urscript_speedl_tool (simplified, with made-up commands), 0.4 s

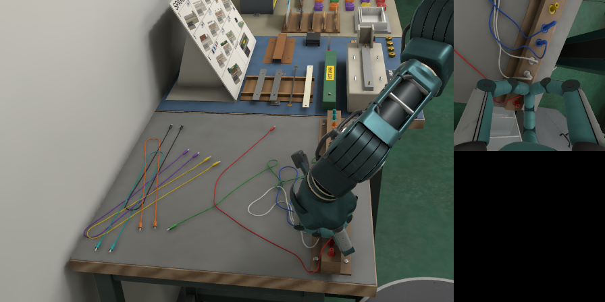R 151 639 712, 29 91 29, 94 -20 -29, 2, tips 0 -9 136, 8 4 136, -9 5 136. Base. Camera 677, -3 54 84, 100 6 0

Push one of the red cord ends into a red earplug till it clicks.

speedl(in_tool([-0.009, -0.006, 0.021, 0.00, 0.00, 0.00]), a=5)
rq_move(254)
set_thumb([0.000, 0.000, 0.000])
set_index([0.000, 0.000, 0.000])
set_middle([0.000, 0.000, 0.000])
set_base([0.000, 0.000, 0.000])
